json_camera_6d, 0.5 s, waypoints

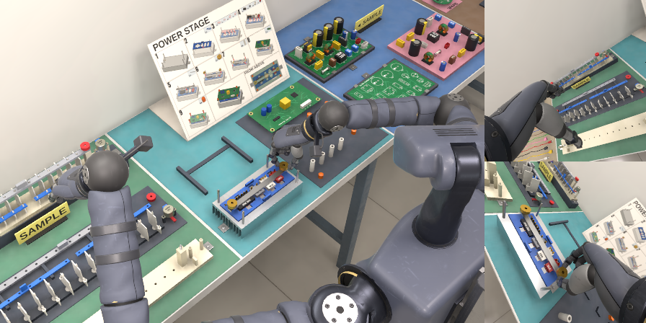R 111 7 1658, -1 66 75, -96 -22 18, 9, tips 15 31 124, 16 65 125, 6 45 63, -10 43 56, -22 42 51. L -296 87 1223, -1 66 75, 77 48 -41, 96, tips 15 12 123, 21 -106 124, 4 -106 125, -13 -107 122, -28 -104 102. Base. Camera 1333, 1 -66 -75
{"right": {"position": [0.111, 0.007, 1.658], "rotation": [-0.288, 0.720, -0.632, -0.958, -0.225, 0.180], "gripper": 0.009, "thumb": [0.015, 0.031, 0.124], "index": [0.016, 0.065, 0.125], "middle": [0.006, 0.045, 0.063], "ring": [-0.010, 0.043, 0.056], "little": [-0.022, 0.042, 0.051]}, "left": {"position": [-0.296, 0.087, 1.223], "rotation": [0.636, -0.576, 0.513, 0.771, 0.483, -0.414], "gripper": 0.096, "thumb": [0.015, 0.012, 0.123], "index": [0.021, -0.106, 0.124], "middle": [0.004, -0.106, 0.125], "ring": [-0.013, -0.107, 0.122], "little": [-0.028, -0.104, 0.102]}, "base": [0.000, 0.000, 0.000]}

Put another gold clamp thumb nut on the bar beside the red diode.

{"right": {"position": [0.111, 0.007, 1.658], "rotation": [-0.287, 0.720, -0.631, -0.958, -0.223, 0.181], "gripper": 0.017, "thumb": [0.015, 0.025, 0.124], "index": [0.015, 0.069, 0.125], "middle": [0.006, 0.044, 0.066], "ring": [-0.010, 0.042, 0.058], "little": [-0.021, 0.041, 0.052]}, "left": {"position": [-0.296, 0.087, 1.223], "rotation": [0.636, -0.576, 0.513, 0.771, 0.483, -0.414], "gripper": 0.096, "thumb": [0.015, 0.012, 0.123], "index": [0.021, -0.106, 0.124], "middle": [0.004, -0.106, 0.125], "ring": [-0.013, -0.107, 0.122], "little": [-0.028, -0.104, 0.102]}, "base": [0.000, 0.000, 0.000]}
